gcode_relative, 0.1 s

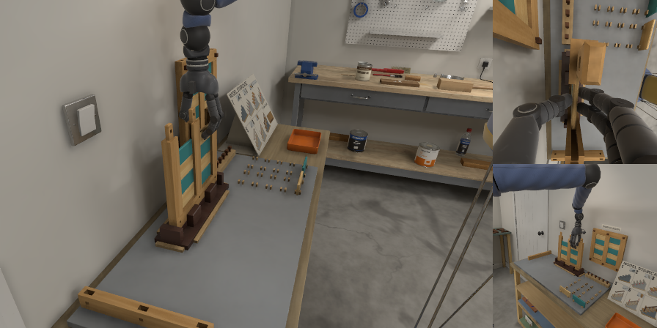R 860 -195 270, -5 1 -100, -100 0 5, 5, tips 0 -15 176, 15 13 178, -15 13 178. Base. Camera 492 643 637, 23 -85 -46, -96 -28 4

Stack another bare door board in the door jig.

G91 G1 X0.0 Y0.0 Z0.0 A0.0 B0.0 C0.0 S10.1
M100 (thumb) 0.0 -1.5 0.1
M100 (index) 0.0 1.6 0.1
M100 (middle) 0.0 1.6 0.1
